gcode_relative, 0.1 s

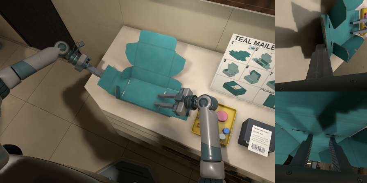R 541 -113 19, 12 83 -55, -99 14 0, 40. L 588 197 51, -10 -78 -62, -8 -61 79, 0. Base. Camera 145 -192 934, 41 19 -89, 27 -96 -9

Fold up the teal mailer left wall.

T2 G91 G1 X-0.8 Y-13.2 Z11.0
